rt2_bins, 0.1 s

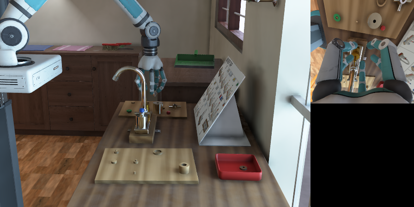R 531 264 944, 1 0 -100, 73 -68 0, 50, tips 0 -33 146, 31 -10 146, 19 26 146, -19 27 146, -32 -10 146. Base. Camera 678 -1242 1352, -8 95 -30, 100 8 0

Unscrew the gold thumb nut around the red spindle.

0 124 116 130 129 127 114 175 128 128 128 128 128 128 128 128 128 128 128 128 128 128 128 128 128 128
